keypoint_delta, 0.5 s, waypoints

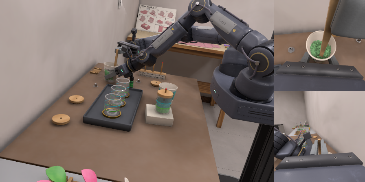R -51 303 1193, -46 -2 -89, -89 -6 46, 9. L -80 433 1191, -74 59 32, 40 0 92, 52. Base. Camera 462, 5 39 92, 99 -12 0

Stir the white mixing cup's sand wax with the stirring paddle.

R500500500493501505508502497 L500500500498500495501500504
